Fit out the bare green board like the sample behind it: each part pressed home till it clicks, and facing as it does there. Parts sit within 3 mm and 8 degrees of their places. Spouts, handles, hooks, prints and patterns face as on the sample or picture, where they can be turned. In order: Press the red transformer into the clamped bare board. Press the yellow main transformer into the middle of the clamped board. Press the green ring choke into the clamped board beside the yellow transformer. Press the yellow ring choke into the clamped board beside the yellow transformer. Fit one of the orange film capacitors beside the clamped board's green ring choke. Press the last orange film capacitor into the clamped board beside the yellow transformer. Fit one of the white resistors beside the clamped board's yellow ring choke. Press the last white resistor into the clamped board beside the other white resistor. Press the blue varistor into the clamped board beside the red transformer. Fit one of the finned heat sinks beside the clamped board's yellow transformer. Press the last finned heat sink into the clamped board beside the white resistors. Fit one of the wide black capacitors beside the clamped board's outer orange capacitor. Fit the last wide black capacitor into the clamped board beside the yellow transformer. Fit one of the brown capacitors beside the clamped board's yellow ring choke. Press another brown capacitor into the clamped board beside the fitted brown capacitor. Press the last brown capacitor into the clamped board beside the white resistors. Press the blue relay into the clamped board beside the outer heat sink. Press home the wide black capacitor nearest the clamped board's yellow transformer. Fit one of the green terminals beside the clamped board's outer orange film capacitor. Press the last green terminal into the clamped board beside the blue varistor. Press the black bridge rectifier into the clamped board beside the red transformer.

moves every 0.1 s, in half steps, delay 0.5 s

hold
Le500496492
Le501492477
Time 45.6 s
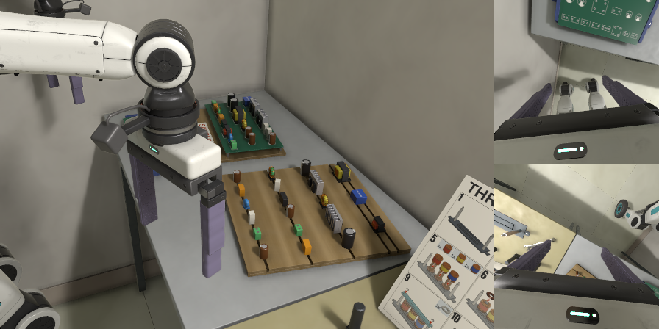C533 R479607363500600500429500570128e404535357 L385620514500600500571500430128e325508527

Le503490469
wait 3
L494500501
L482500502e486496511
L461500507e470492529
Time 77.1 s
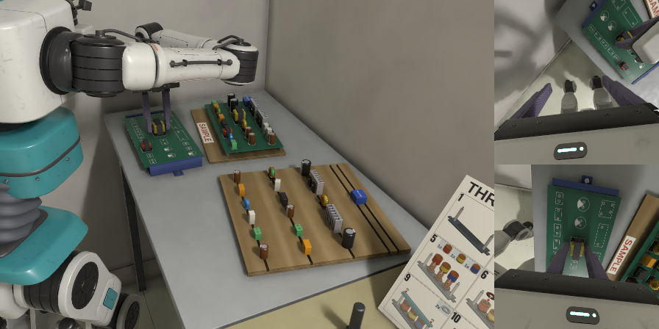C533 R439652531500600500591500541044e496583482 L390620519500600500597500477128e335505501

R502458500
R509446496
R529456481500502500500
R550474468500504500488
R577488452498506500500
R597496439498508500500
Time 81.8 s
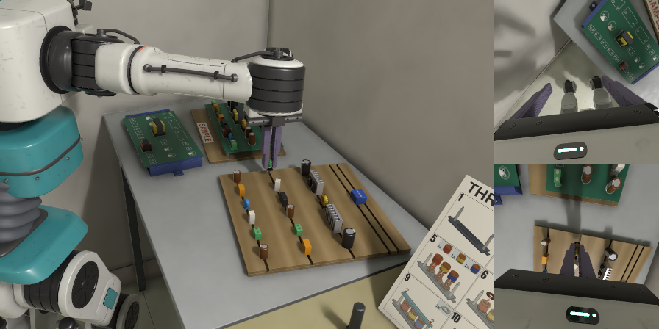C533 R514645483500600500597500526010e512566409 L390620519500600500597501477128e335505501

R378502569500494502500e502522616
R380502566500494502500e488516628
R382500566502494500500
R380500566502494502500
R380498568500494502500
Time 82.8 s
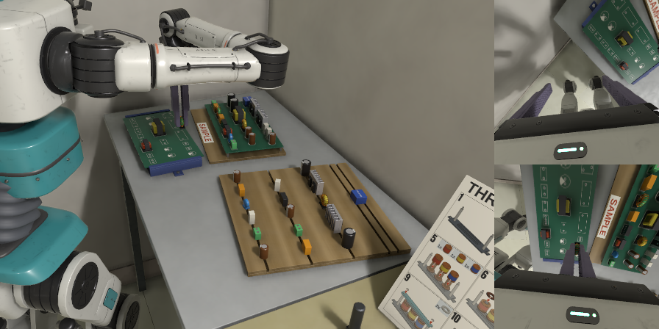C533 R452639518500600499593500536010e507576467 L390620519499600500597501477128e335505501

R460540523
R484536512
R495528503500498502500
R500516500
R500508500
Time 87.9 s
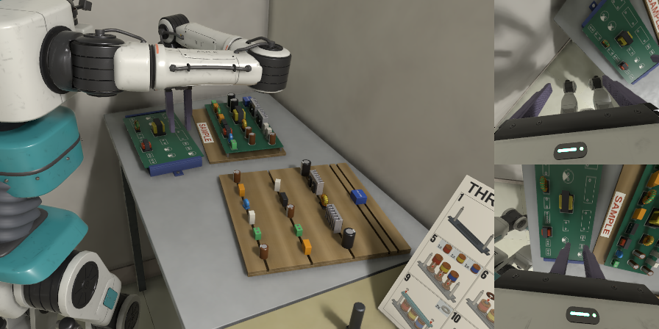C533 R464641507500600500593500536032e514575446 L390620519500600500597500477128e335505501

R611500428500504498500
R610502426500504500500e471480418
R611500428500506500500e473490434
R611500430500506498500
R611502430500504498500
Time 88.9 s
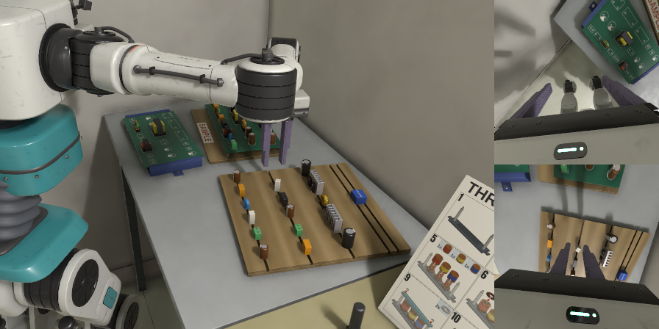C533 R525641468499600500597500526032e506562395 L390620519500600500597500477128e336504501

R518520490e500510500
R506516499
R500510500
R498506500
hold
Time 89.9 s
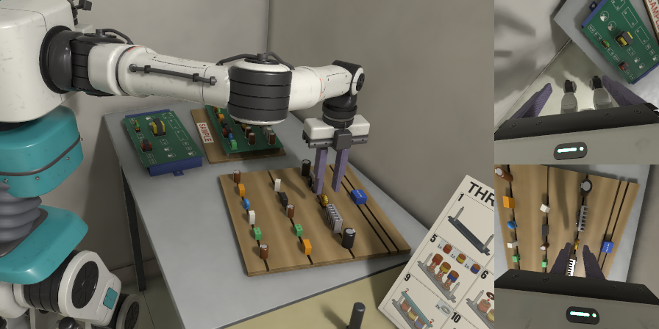C533 R548647453500600500597500523032e505562394 L390620519500600500597500477128e335505501

R500522498500494500500
R502530498500494500500
R500534498500496500500
R500528500
R500520500500500500468
R500510500
hold
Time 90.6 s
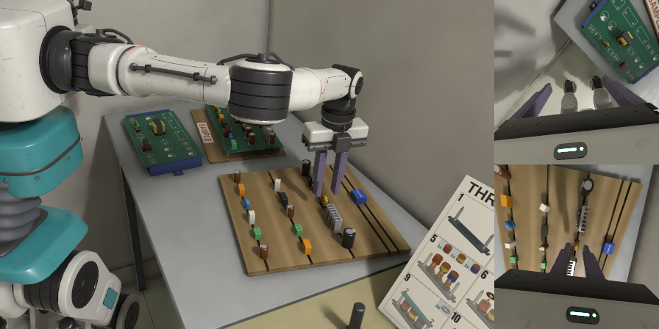C533 R548650453500600500597500525032e506562395 L390620519500600500597500477128e335505501

hold
hold
hold
R500498500
R500488500
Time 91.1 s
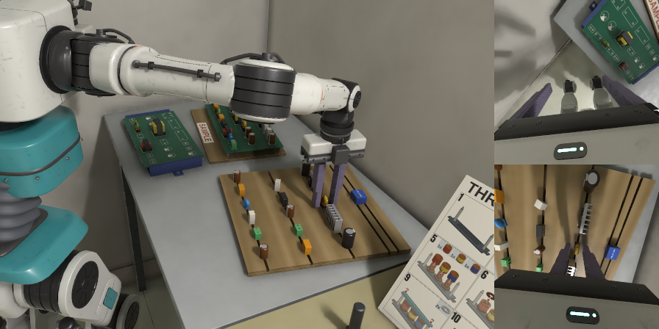C533 R548656453500600500596500526032e506563396 L390620519500600500597500477128e335505501

R497474503
R480452513
R463438525500498500500
R436446541500496500500e493498489
R410466557500496500500e500504500
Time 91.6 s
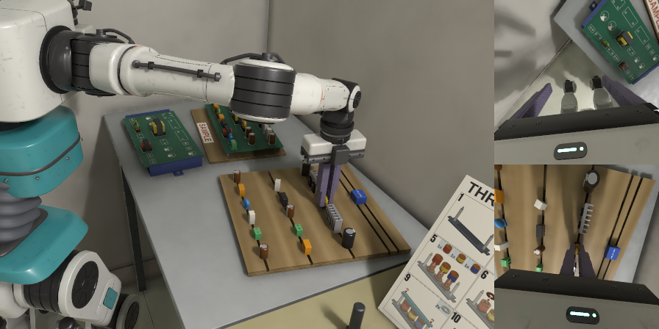C533 R548655453500600500596500526010e506562396 L390620519500600500597500477128e335505501

R394484567500496502500e510506516
R389496570498494502500e520508532
R387500573500494502500e524514542
R385500573500496502500
R385500573500496502500
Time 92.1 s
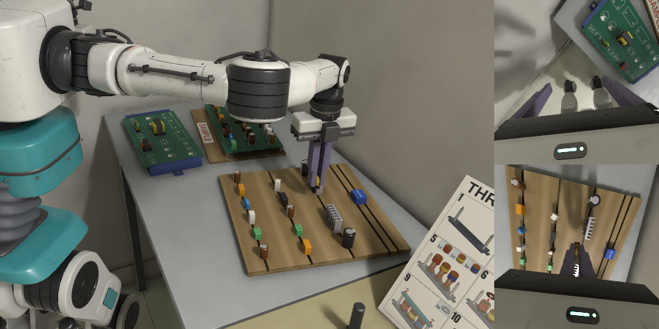C533 R537642460501600500596499528010e505562394 L390620519499600500597501477128e335505501

R385502573500494502500
R385500573500494502500
R387500573
R387500573500496502500
R385500573500494502500
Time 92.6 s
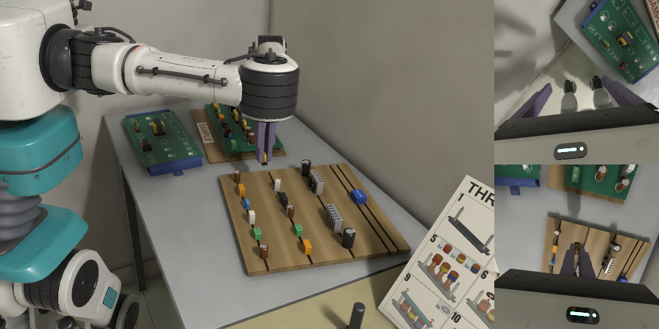C533 R507641479501600500595500532010e511565407 L390620519500600500597501477128e336504501

R387500573502494500500
R391502570502496500500
R400506564500496502500
R412512555500496502500
R437522539
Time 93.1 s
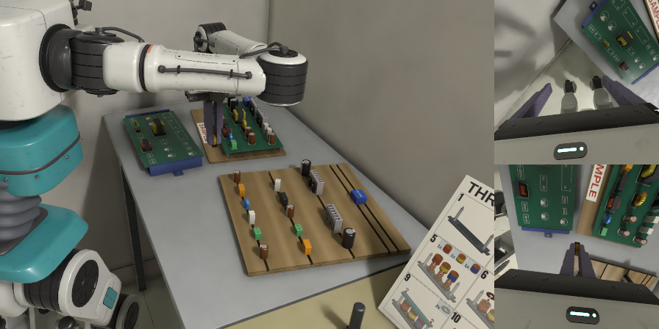C533 R475641499500600499593500537010e515573440 L390620519499600500597501477128e336504501

R462530523
R484530512
R495524503
R498514500
R500506500
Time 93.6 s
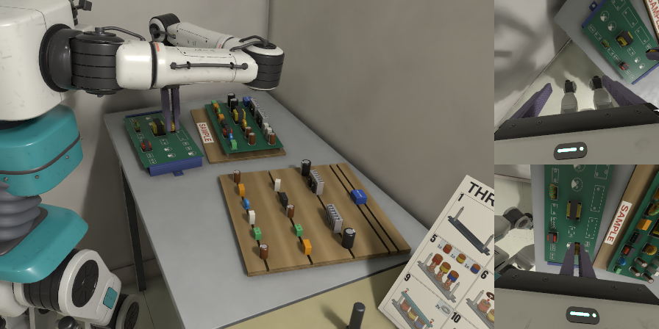C533 R448643516500600499591500541010e505580470 L390620519499600500597501477128e336504501

hold
hold
hold
R500506500
R502512500
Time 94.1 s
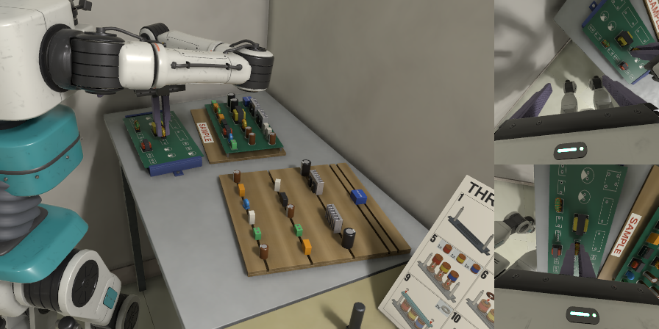C533 R445649518500600500591500541010e503582471 L390620519500600500597501477128e336504501

R502516500
R500514500
hold
hold
hold
R500506500
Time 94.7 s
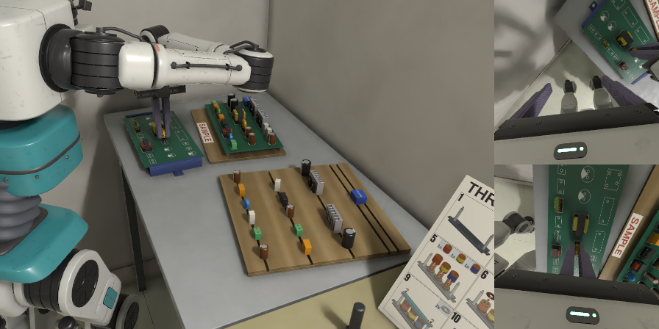C533 R445651518500600500591500541010e503583471 L390620519500600500597500477128e336504501

R500512500
R500516498
R500522498500498500500e502502500
R500528498
R500532498
hold
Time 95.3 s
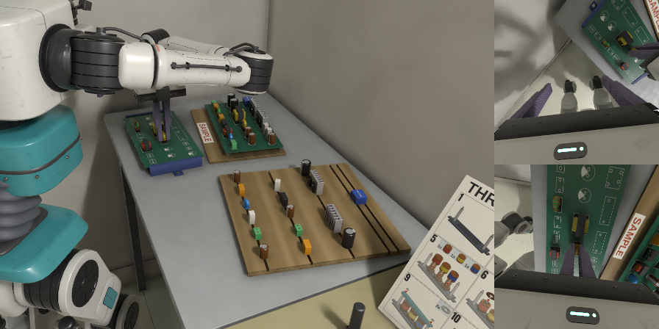C533 R445653518500600500591500541010e503584471 L390620519500600500597500477128e336504501

hold
R500518498
R500506498498500500513
R500504498
R500502500
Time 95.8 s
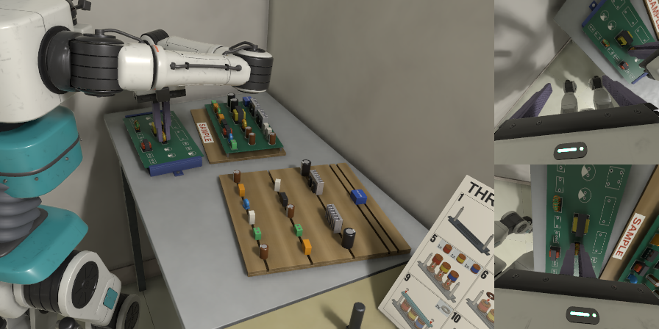C533 R445653518500600500591499541010e504583471 L390620519500600501597500477128e336505501

hold
hold
hold
hold
R500490500
R500476500
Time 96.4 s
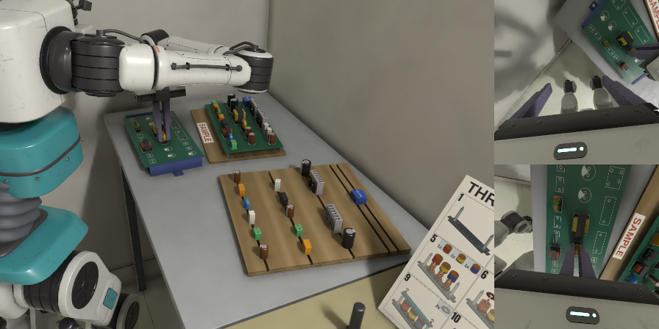C533 R445653518500600500591500541021e503583471 L390620519500600500597500477128e335505501

R502458498
R506448492
R524456478500504500500
R540474460500506500508
R564490436500508500500
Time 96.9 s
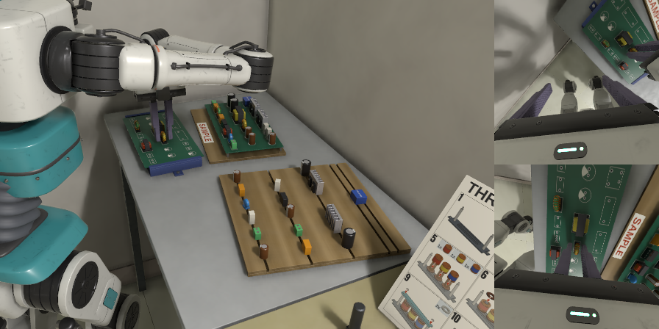C533 R445651518500600500591500541023e504582471 L390620519500600500597500477128e335505501

R580498418500510500500
R588500410500512500500
R588500408498512500500
R590500408498512500500
R592500407498512500500
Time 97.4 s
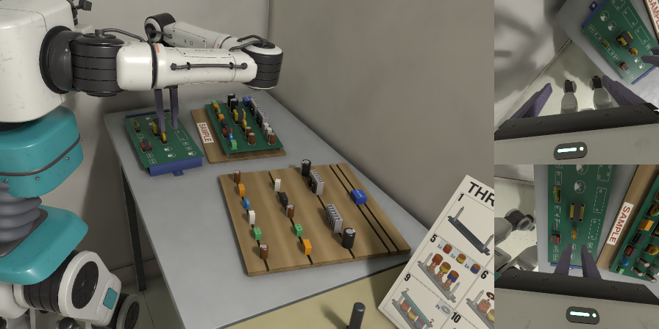C533 R451641511500600500592500539023e508578465 L390620519500600500597500477128e335505501

R592500407498512498500
R590502408500512498500e455462367
R582506418500510498500
R569512431500510500500
R550524450498508500500
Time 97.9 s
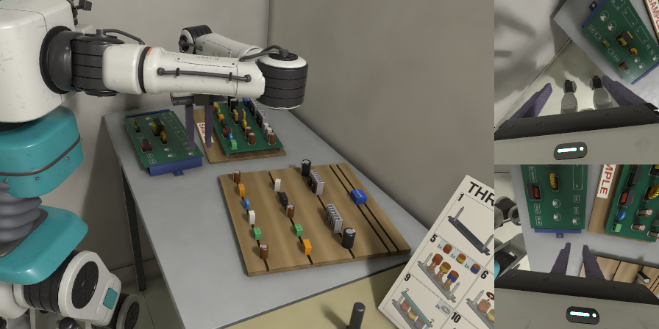C533 R478641485499600501596500527031e514568418 L390620519500600500597500477128e335505501

R532530468
R517528484
R505522495
R500514500
R500506500
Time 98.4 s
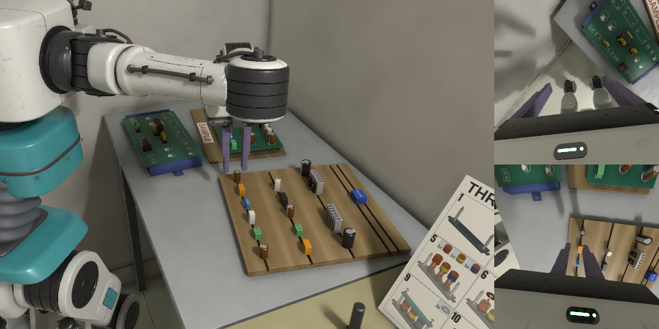C533 R498644465499600501598501518031e503560391 L390620519500600500597500477128e335505501

R500502500
hold
hold
R498508502500498500500
R498516502500496500500
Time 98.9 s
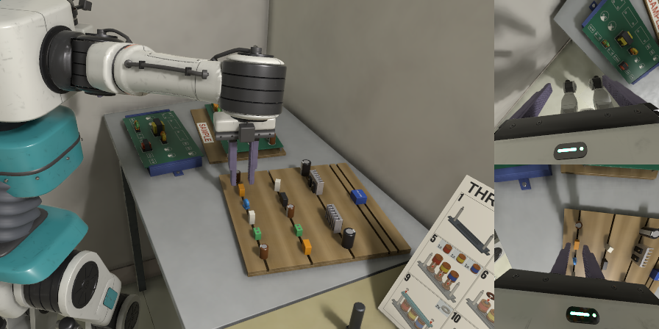C533 R500649462500600500598500518031e503559391 L390620519500600500597500477128e335505501

R500522500500496500500
R500524500
R498520500
R500514500500498500469
hold
R500502500
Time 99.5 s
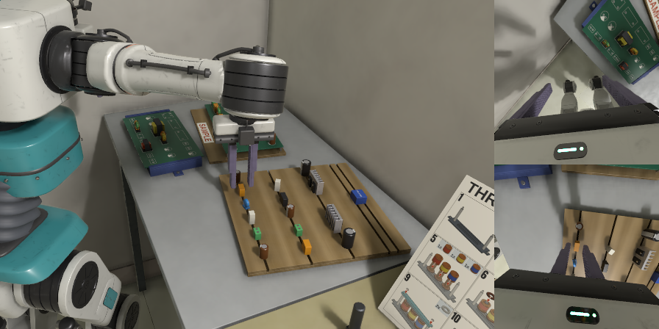C533 R500652463500600500598500520031e504559392 L390620519500600500597500477128e335505501

hold
hold
hold
R500498500
R500488500
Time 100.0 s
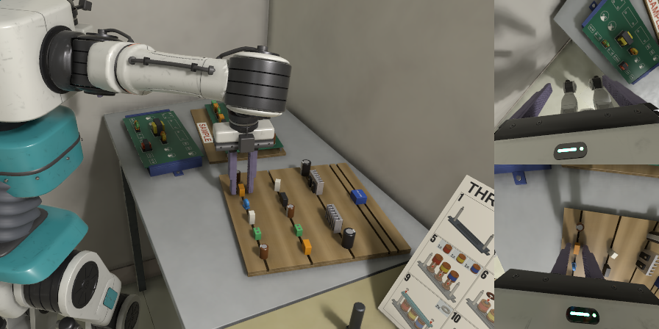C533 R500656463500600500598500521012e504559393 L390620519500600500597500477128e335505501

R497472503e494504493
R485448516e499508496
R468430532500498500500e509514512
R443436558500496500500
R423456577500494500500
R410476590498492500500
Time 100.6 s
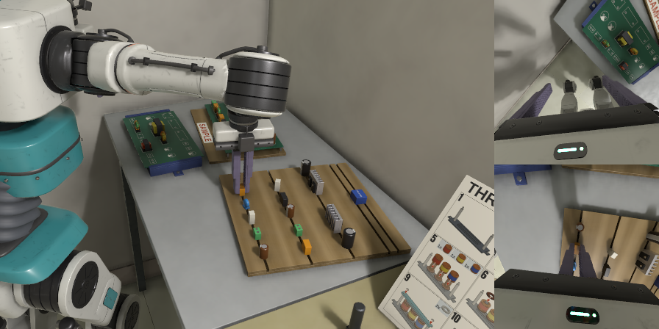C533 R500654463500600500598500521012e504559392 L390620519500600500597501477128e335505501

R403492596500492500500
R401500596500492500500
R403502596500492502500
R401500598502492502500e485532661
R401500598502492502500e467522655
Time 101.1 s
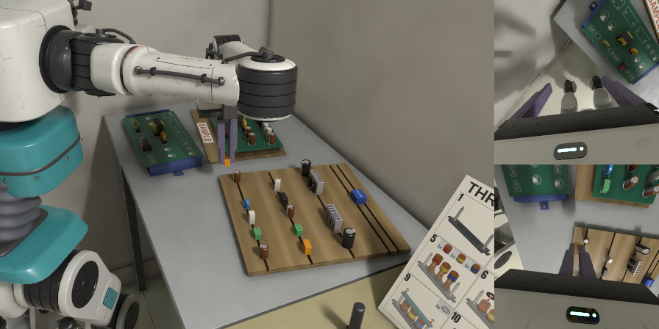C533 R488640474500600500597500524012e509564403 L390620519500600500597501477128e336504501

R401500598502492500500
R401500596502492502500
R401500596502492502500
R403500596502492502500
R408502591502492502500
